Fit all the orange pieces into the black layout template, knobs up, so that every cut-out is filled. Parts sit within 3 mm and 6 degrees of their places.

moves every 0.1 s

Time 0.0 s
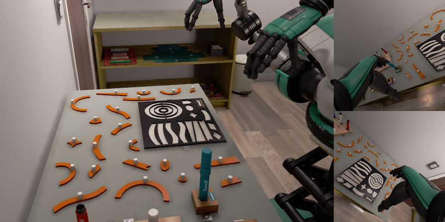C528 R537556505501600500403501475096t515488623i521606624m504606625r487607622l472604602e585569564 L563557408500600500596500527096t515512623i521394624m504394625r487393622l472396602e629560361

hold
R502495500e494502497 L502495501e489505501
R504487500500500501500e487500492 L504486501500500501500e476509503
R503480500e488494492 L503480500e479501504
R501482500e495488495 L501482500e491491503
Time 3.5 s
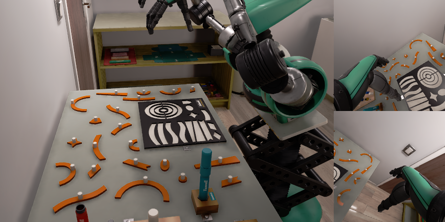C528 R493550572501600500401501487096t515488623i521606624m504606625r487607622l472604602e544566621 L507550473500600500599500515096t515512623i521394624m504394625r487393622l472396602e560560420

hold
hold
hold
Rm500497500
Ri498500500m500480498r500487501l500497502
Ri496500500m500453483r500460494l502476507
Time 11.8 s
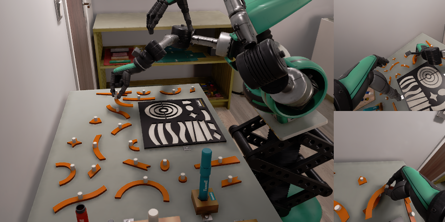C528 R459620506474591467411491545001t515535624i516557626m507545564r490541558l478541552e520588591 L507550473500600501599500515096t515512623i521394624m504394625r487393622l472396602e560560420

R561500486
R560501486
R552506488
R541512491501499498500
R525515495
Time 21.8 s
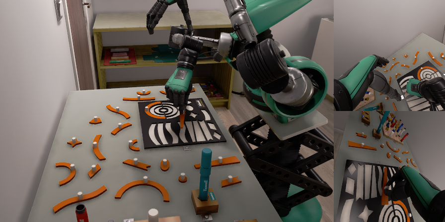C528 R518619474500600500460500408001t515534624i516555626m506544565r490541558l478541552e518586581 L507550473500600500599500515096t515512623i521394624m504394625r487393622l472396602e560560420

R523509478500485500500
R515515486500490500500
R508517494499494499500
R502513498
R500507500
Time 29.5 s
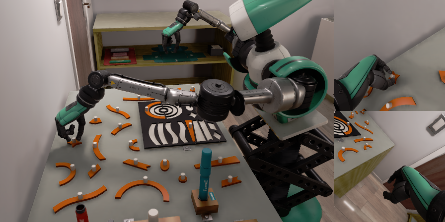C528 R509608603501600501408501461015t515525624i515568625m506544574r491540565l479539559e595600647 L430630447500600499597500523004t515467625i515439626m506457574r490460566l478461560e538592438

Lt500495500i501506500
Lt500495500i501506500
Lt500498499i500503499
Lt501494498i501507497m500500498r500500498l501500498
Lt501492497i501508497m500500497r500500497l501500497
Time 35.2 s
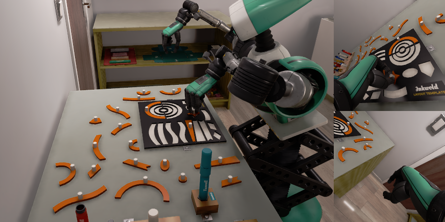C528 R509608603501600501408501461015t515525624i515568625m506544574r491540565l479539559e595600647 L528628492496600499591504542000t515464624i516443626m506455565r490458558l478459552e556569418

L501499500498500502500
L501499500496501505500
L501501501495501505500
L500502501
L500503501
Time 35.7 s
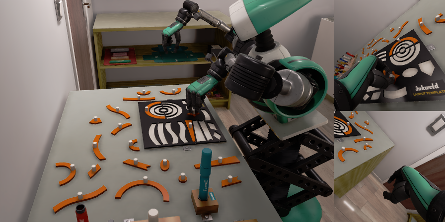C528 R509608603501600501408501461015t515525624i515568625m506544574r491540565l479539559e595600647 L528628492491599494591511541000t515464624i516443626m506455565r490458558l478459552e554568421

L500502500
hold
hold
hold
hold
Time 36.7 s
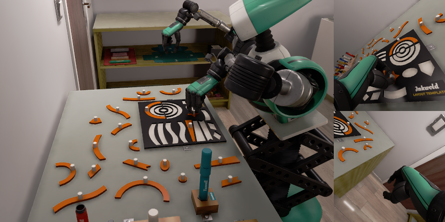C528 R509608603501600501408501461015t515525624i515568625m506544574r491540565l479539559e595600647 L528629492491599494591511541003t515466625i516441626m506455565r490458558l478459552e554568421

Lt500503500i499497500
Lt500508500i499492499m500501503r500500502l500501502
Li499491499m500502504r500500504l500501504
Lm500500503r500501503l500501503
Lm500500502
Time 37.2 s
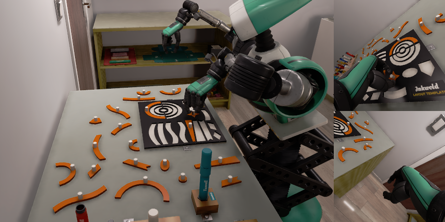C528 R509608603501600501408501461015t515525624i515568625m506544574r491540565l479539559e595600647 L528629492491599494591511541015t515474625i515432625m506457568r490459561l478460555e554568421

L501499500m500500502r500500502l500500502
L501492500m500500502r500500502e505491501
L500483503m500500502e509481503
L494480518501498500500m500500502r500500502l501500502e499478519
L487484536502495498500m500500502e484483539
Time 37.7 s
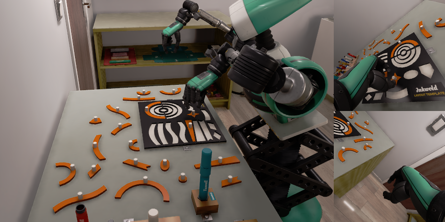C528 R509608602501600501408501461015t515525624i515568625m506544574r491540565l479539559e595600647 L527623494491599494590511542016t515475625i515431625m506457571r490459563l478460558e555562424

L481491551502492497500i500501500m500500502r500500502
L479496557502492497500m500500502l500501501e470501559
L480498558503492497500m500500502r500501501
L480498557503492498500
L481500554503492498500
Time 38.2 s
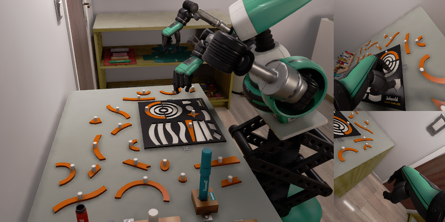C528 R509608603501600501408501461015t515525624i515568625m506544574r491540565l479539559e595600647 L517621521497600497584504554016t515475625i515431625m506457574r490460566l478461559e542562452

L482501551503492498500
L485504541503494499500
L489506529503496500500
L494507515502498500500e500503515
L498505506
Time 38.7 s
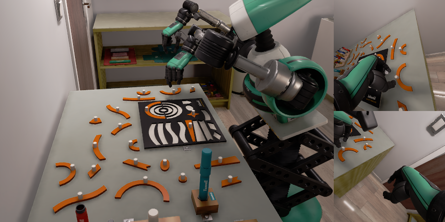C528 R509608603501600501408501461015t515525624i515568625m506544574r491540565l479539559e595600647 L511623540500600500579500562016t515475625i515432625m507457574r490460566l478461559e540566471

L499503501
L500502500
hold
L500501500
hold
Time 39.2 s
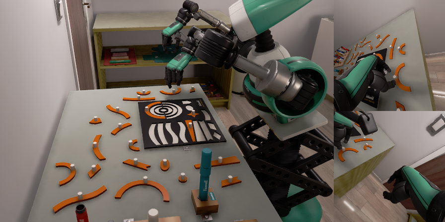C528 R509608603501600501408501461015t515525624i515568625m506544574r491540565l479539559e595601647 L511624540499600501579500562016t515475625i515432625m507457574r490460566l478461559e540566471

hold
hold
L500508499t500495500i500505500
L499515499t500494500
L499516499t500494500i500506500
L499511500t500495500i501506500
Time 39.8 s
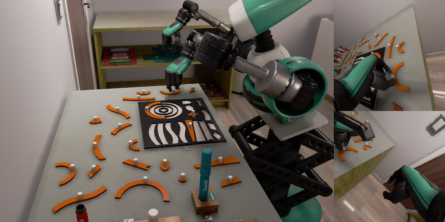C528 R509608603501600501408501461015t515525624i515568625m506544574r491540565l479539559e595601647 L510629540500600501579500562008t515469625i515436626m507457574r490460566l478461559e539568472

Lt500495500i501506500
Lt500495500i501506500
Lt500495500i501506500
L500500500t500498499i500502499
Lt501494498i501506498m500500499r500500499l501500499
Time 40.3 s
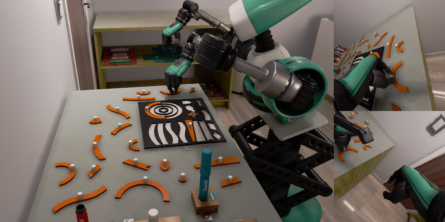C528 R509608603501600501408501461015t515525624i515568625m506544574r491540565l479539559e595601647 L510630540499600501579500562001t515465625i516442626m506457574r490460566l478461559e539568472

Lt501492497i501508497m500500497r500500497l501500497
Lt500491497
Lm500500497r500500497l501500497
Lm500500497r500500497l500500497
Lt501493498m500500497
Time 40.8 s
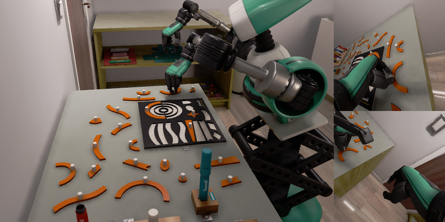C528 R509608603501600501408501461015t515525624i515568625m506544574r491540565l479539559e595601647 L510630540499600501579500562000t515464624i516443626m507457570r491460561l479461555e539568472

Lm500500497r500500497l500499498
hold
Lm500500497r499499498l500499499
L500494500
L500485499
L499478496500504500500m500499498r500499499l500499499
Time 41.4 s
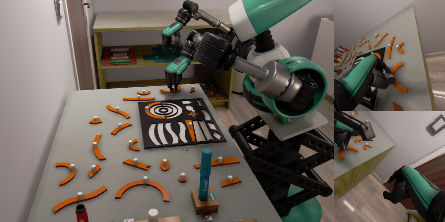C528 R509608603501600501408501461015t515525624i515568625m506544574r491540565l479539559e595601647 L510627540499600501579500562000t515464624i516443626m507456565r490459558l478460553e539568471

L496476491500511500500
L493480487500517500500
L492486484500520500500e504491469
L492493483500521500500
L492495483500521500500
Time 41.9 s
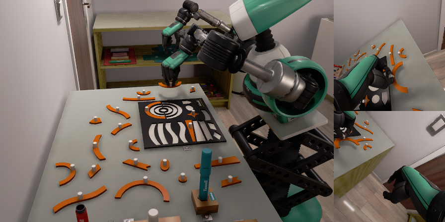C528 R509608603501600501408501461015t515525624i515568625m506544574r491540565l479539559e595600647 L507619533500600500594500535000t515464624i516443626m507455564r490459557l478459552e541563458

L492498483500521500500
L492498483500521500500
L492498483500521500500
L492498483500521501500
L492499483500521500500
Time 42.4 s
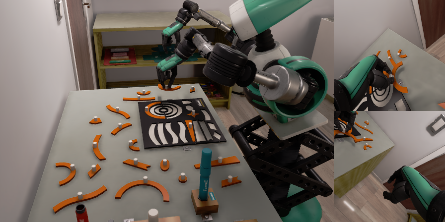C528 R509608603501600501408501461015t515525624i515568625m506544574r491540565l479539559e595600647 L502619524499600500600501499000t515464624i516443626m507455564r490459557l478459552e543567441

L492500483500522500500e510509468
L492500483500522500500
L492500483500521500500
L492499482500521500500
L491499482500521501500
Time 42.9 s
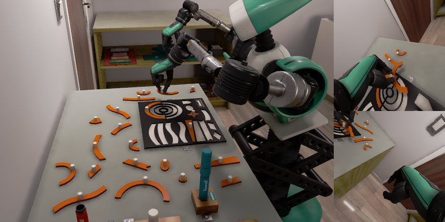C528 R509608603501600501408501461015t515525624i515568625m506544574r491540565l479539559e595600647 L498619516499600499593500462000t515464624i516443626m507455564r490459557l478459552e548573426

L491500482500521501500
L491499483501521500500
L491500483501521500500
L491501483500522500500e508512486
L491501482500522501500
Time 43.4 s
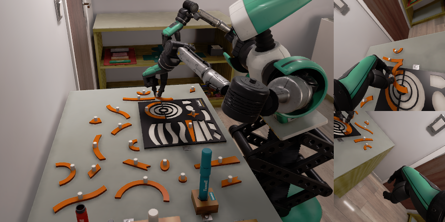C528 R509608603501600501408501461015t515525624i515568625m506544574r491540565l479539559e595600647 L494619507499600500573501431000t515464624i516443626m507455564r490459557l478459552e552581417

L490502482500522501500
L491504483500520501500
L491506485500519500500
L494510488500515500500
L496514493500509500500
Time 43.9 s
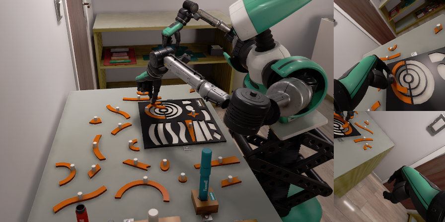C528 R509608603501600501408501461015t515525624i515568625m506544574r491540565l479539559e595600647 L490622500498600501550501413000t515464624i516443626m507455564r490459557l478459552e553588414

L499514497499504500500
L500510499
L500505500
L500502500
L500501500
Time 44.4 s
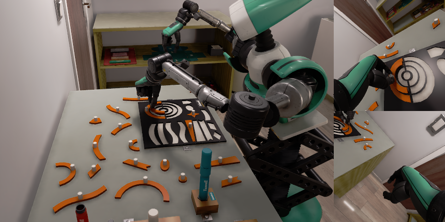C528 R509608603501600501408501461015t515525624i515568625m506544574r491540565l479539559e595600647 L489626499499600500546501411000t515464624i516443626m507455564r490459557l478459552e553590413

hold
hold
hold
L500501500501501500500
L500503499503501499500
L500504498504501499500
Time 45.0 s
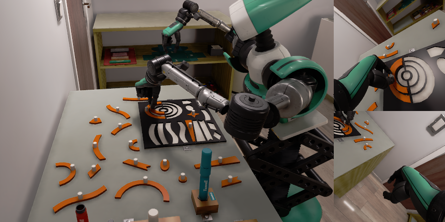C528 R509608603501600501408501461015t515525624i515568625m506544574r491540565l479539559e595600647 L489627499499600502546502411000t515464624i516443626m507455564r490459557l478459552e553591413

L500504499
L500503500
L500503501e500498500
L500503500
L500502499
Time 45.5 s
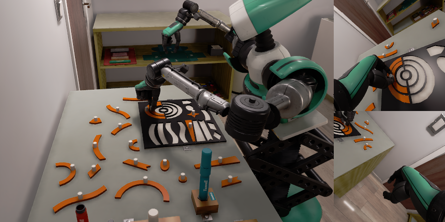C528 R509608603501600501408501461015t515525624i515568625m506544574r491540565l479539559e595600647 L489629499499600504545503411000t515464624i516443626m507455564r490459557l478459552e554592413

L500501499
hold
hold
L500499500t501495499i501506498r500499500
L500498500t500498499i500502499
Lt500501500i500499500r500501500
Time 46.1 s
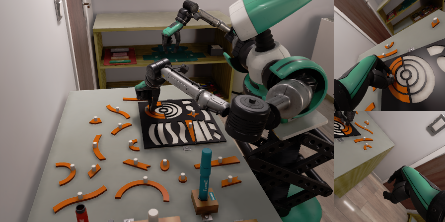C528 R509608603501600501408501461015t515525624i515568625m506544574r491540565l479539559e595600647 L489629499499600504545503411001t515465624i516442626m507455564r490458558l478459552e554592412

Lt500501500r500501500
Lt500502500i500498500
Lt500502500i500497500
Lt500505500i499494500m500500502r500500501l500500501
Lt500508500i499491500m500502504r500501504
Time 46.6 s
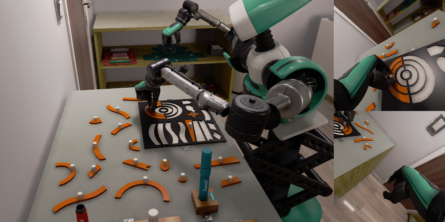C528 R509608603501600501408501461015t515525624i515568625m506544574r491540565l479539559e595600647 L489629499499600504545504411008t515469624i516437626m507456565r490459558l478459553e554592412

Lm500502505l501503503
Lm500502504r500502503l501502504
L501498500i500499500m500501504r500500502
L500491500m500500502r500500502l500500502
L496482499m500500502r500500502l500500502
